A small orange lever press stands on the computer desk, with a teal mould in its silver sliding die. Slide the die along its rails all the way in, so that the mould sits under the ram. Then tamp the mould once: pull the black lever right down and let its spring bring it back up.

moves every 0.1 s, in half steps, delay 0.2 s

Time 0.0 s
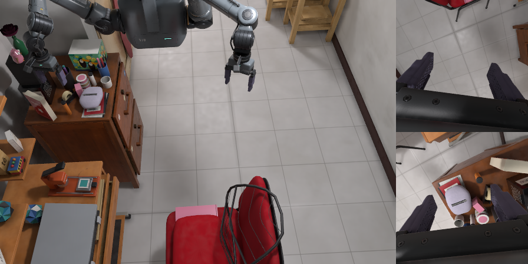C555 R327763509501599490402504520094e314692591 L535753487496598482413506548094e489680560

hold
B501502503
B502506512
B504512525
B507519537
B509525548
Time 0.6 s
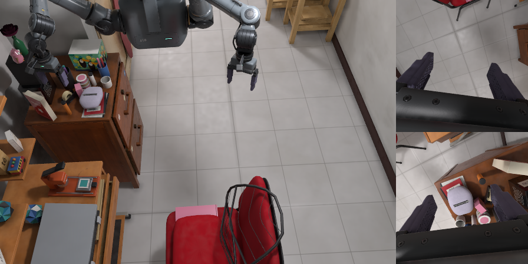C555 R331763506502599490402504518094e316692589 L539753489497598482411505546094e491681560

B510529557
B510532564
B511536570
B511538574
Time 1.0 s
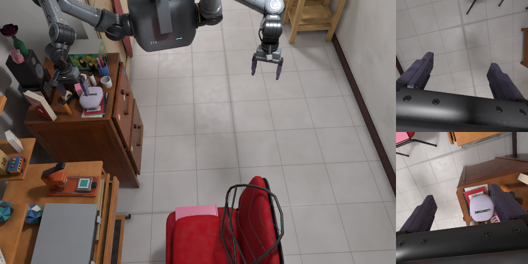C555 R361763488503599490400504502094e331692569 L569753503500598482405506532094e508680566

B512538575
B512538575
B511537572
B510534567
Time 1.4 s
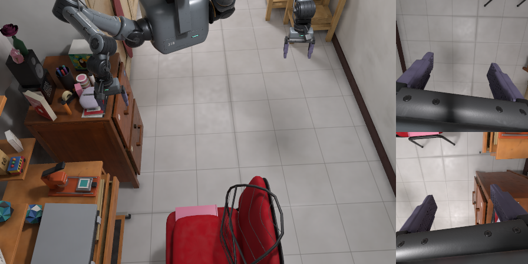C555 R408763470505599491402503479094e360692543 L608753533504598482401505509094e534680579

B510531561
B509527553
B507522543
B506516532
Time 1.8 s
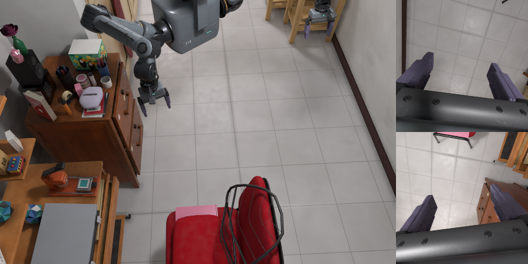C555 R453763464507599492408503460094e392692526 L636753565507598483401505489094e554680597

B504509520
hold
hold
hold
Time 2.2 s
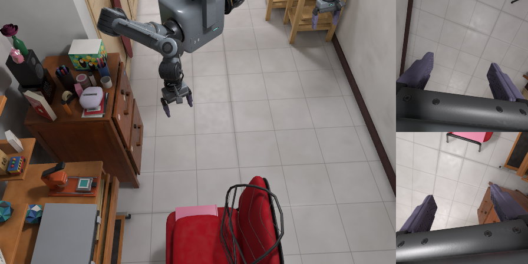C555 R472763464508599493412504452094e409692519 L646753581509598484402506481094e563680607

hold
hold
hold
R487500494498504500460
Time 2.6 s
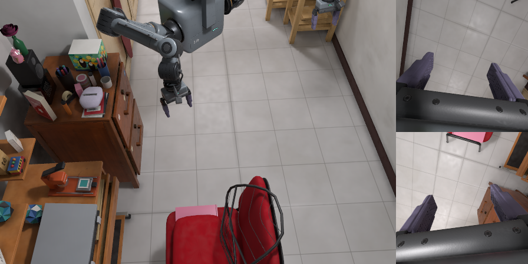C555 R471763464508599493412504453094e409692519 L645753580509598484402506481094e563680607

R472500488496510503460e492494515
R451500479492516503460e487488526
R431502469488522504500e477498525
R414504463487528506460
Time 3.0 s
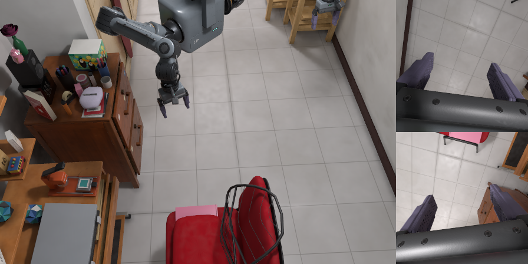C555 R467763462506599491410502457086e408692521 L645753580509598484402506481094e563681607

R405508458487530506460
R403510457485532506460e475504522
R402514459485532508465e485494526
R402516461485532508500e484500518
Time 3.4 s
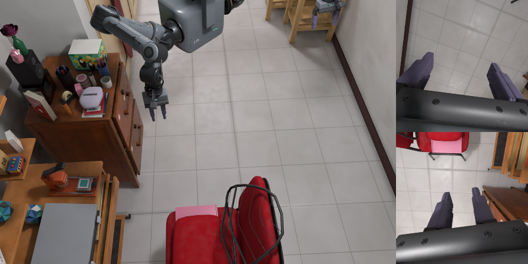C555 R448765454500598480403496477028e402693525 L645753580509598484402505481094e563681607

R404520459485532508500
R404524459483532508500
R404528461483532506500
R406534462485532506500
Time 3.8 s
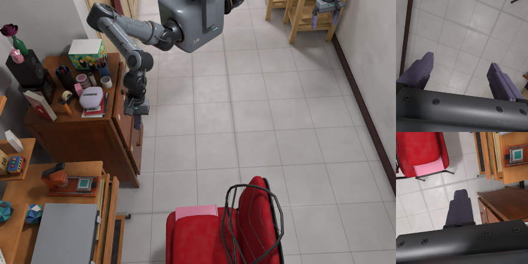C555 R426769445489595471401489503000e398694529 L645753580509598484402505481094e563680607

R408540464485532508500
R410546464485532508500
R414552465485532506500
R419558469483532508500
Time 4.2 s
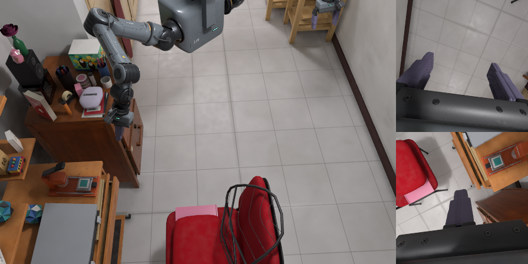C555 R406777437476590465405486528000e393699528 L645753580509598484402505481094e563680607

R423564470483532508500
R428570474485532506500
R434576477485532506500
R441582480485532508500
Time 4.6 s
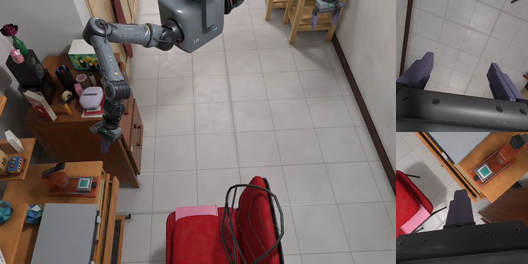C555 R388790430463585462415486552000e391706523 L645753580509598484402506481094e563680607

R447588483485532508500
R454592486483532506500
R460594489483532506500
R468596490485530508500
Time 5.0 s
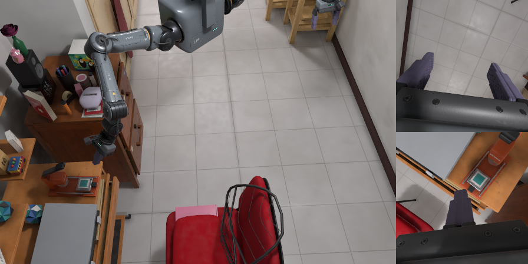C555 R375808426450578464431489572000e390718514 L645753580509598484402506481094e563680607

R475596493485530508500
R482590498485530506500
R486580502487526506500
R492560501490518503500
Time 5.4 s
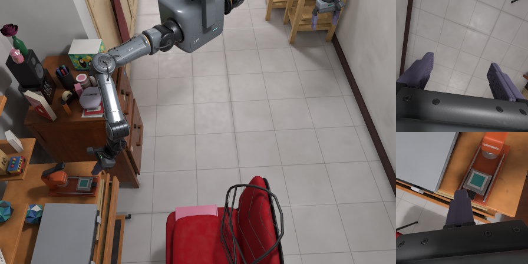C555 R368829424438572468451496587000e390738506 L645753580509598484402506481094e563680607

R496540501494512503500
R498518500
hold
hold
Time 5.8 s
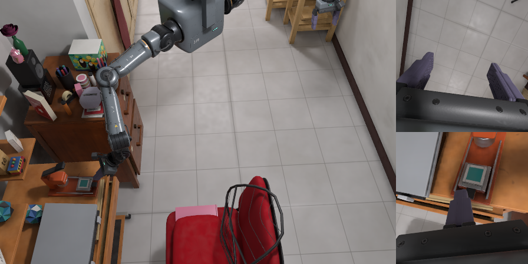C555 R367841424432568472462500593000e390756504 L645753580509598484402506481094e563680607

hold
R500514500
R500528500
R500542502
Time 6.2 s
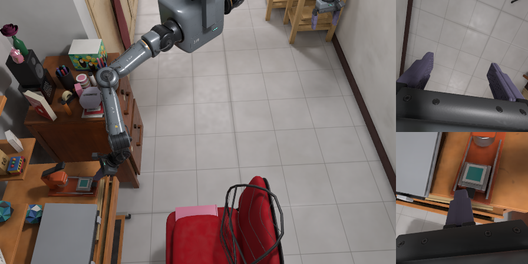C555 R367841424432568472462500592000e390757504 L645753580509598484402506481094e563680607

R500548500498500502500
R496552501
R490548501498498502500
R474532502
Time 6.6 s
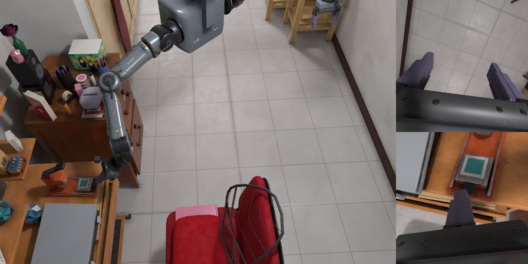C555 R366851424432567472462500593000e391764504 L645753580509598484402506481094e563680607

R456516502498498502500
R447504499
R448502501498500502500
R448502501499500504500
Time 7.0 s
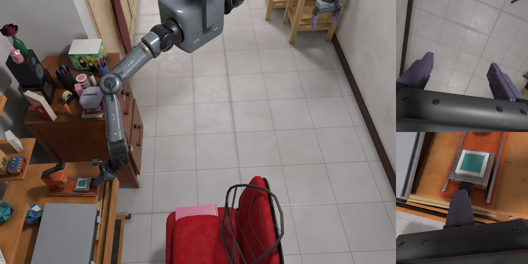C555 R359856425431566471461500592000e391767505 L645753580509598484402506481094e563680607

R446500501
R446500503500500502500
R448500503499500504500
R460500501
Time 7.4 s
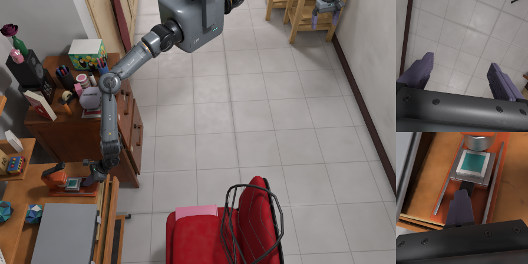C555 R347857425430564470461500592000e390765505 L645753580509598484402505481094e563680607

R470500500
R476500501
R482500500
R488500502
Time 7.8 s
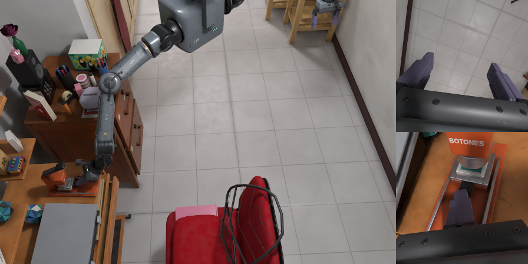C555 R339857425429563470461500592000e390766506 L645753580509598484402506481094e563680607

hold
hold
R506490499
R520480497
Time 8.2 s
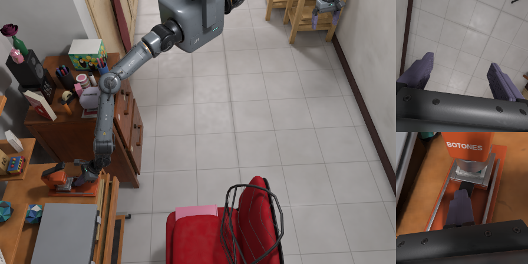C555 R338857425429563469461500592000e390765506 L645753580509598484402506481094e563680607

R542468496
R556458496
R550440495
R538426495502502498500
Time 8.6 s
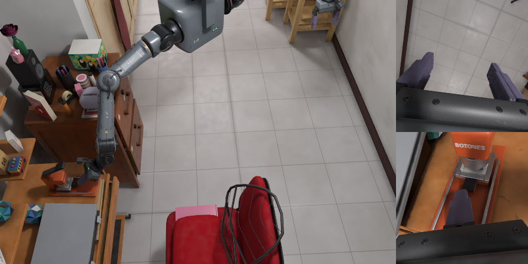C555 R344852425429563469461500592000e389762505 L645753580509598484402506481094e563680607

R520410497503502495500
R506400499503500494500
R498394500503500492500
R498394500503502492500
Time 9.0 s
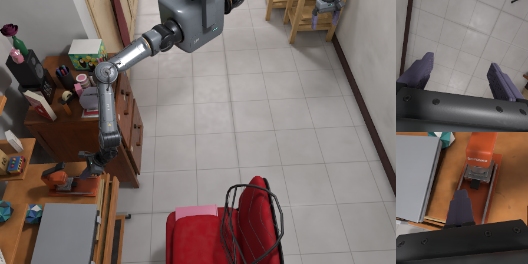C555 R351834424430565470461500592000e390748504 L645753580509598484402506481094e563680607

R496394501503502494500
R494396501503500494500
R484402500503500494500
R470416500503500494500
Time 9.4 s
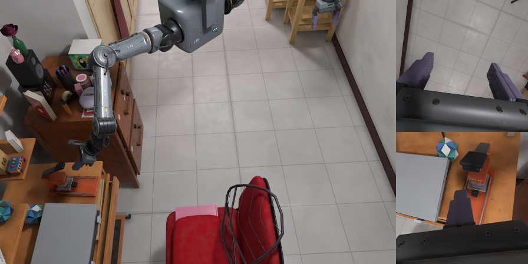C555 R350811424433569472461501592000e392728507 L645753580509598484402506481094e563680607

R448448501
R428480502
R428506502
R442520502
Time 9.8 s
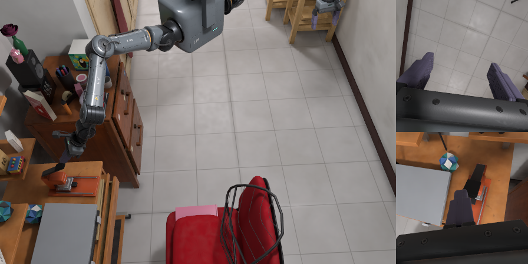C555 R341796424436572473461500592000e392719511 L645753580509598484402505481094e563680607

R468538500
R492548499500500500500
R512550500
R520542499
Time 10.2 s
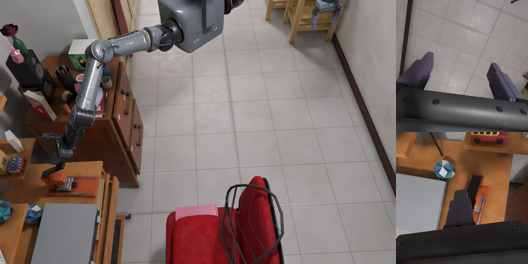C555 R331802424436572473461500592000e390724511 L645753580509598484402505481094e563680607

R524542499
R522542501
R518540502
R514534500
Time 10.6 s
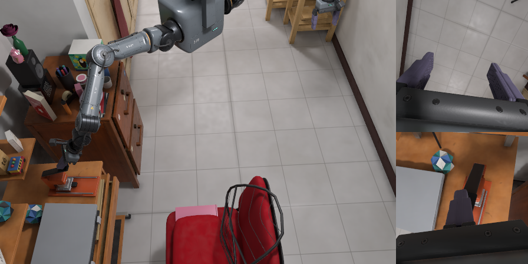C555 R335812424436572473461500592000e390728509 L645753580509598484402506481094e563680607

R510530499
R508524499
R504514501
hold
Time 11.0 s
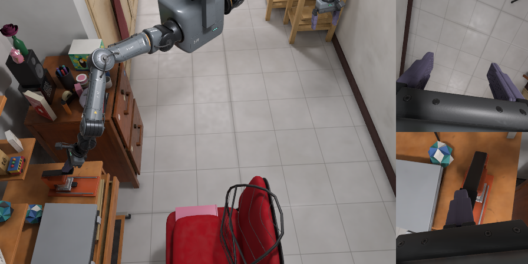C555 R338819424436572473461500592000e389732508 L645753580509598484402506481094e563680607

hold
hold
R498494502
R494482501
R486466500
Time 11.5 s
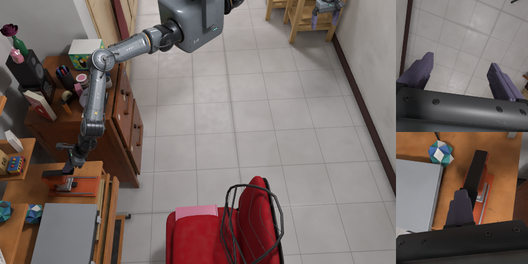C555 R338819424436572473461500592000e389733508 L645753580509598484402505481094e563680607

R482458500
R478454501
R476454501500500500540
R482448500500500500540
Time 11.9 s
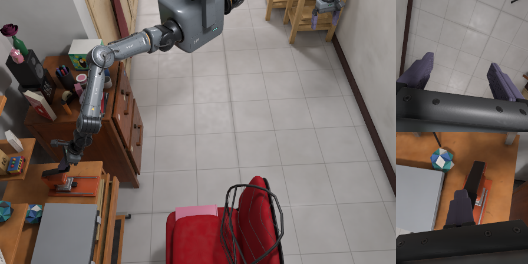C555 R335811424436572473461500592000e390729509 L645753580509598484402505481094e563680607

R492440503500500500540
R518440512500496500540
R544448524502490498540
R564464538502484498540
